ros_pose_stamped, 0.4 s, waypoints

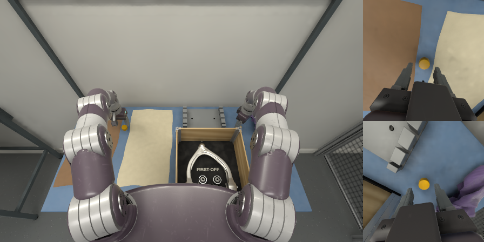R 556 -343 56, 0 0 -100, 71 -71 -1, 56. L 559 347 54, 0 1 -100, -1 -100 -1, 56. Base. Head 0 56. Camera 16 0 889, 56 0 -83, 0 -100 0
right_pose: {position: {x: 0.5564, y: -0.3425, z: 0.0563}, orientation: {x: -0.924, y: -0.383, z: 0.001, w: 0.002}}
right_gripper: {position: 0.0556}
left_pose: {position: {x: 0.5585, y: 0.3465, z: 0.0542}, orientation: {x: -1.000, y: 0.003, z: 0.002, w: 0.003}}
left_gripper: {position: 0.0557}
base: {forward: 0.0000, left: 0.0000, turn_left: 0.000}
head: {pan: 0.000, tilt: 0.977}

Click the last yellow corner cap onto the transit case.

right_pose: {position: {x: 0.5579, y: -0.3427, z: 0.0486}, orientation: {x: -0.924, y: -0.383, z: 0.001, w: 0.002}}
right_gripper: {position: 0.0526}
left_pose: {position: {x: 0.5588, y: 0.3454, z: 0.0466}, orientation: {x: -1.000, y: 0.003, z: 0.003, w: -0.001}}
left_gripper: {position: 0.0527}
base: {forward: 0.0000, left: -0.0001, turn_left: 0.000}
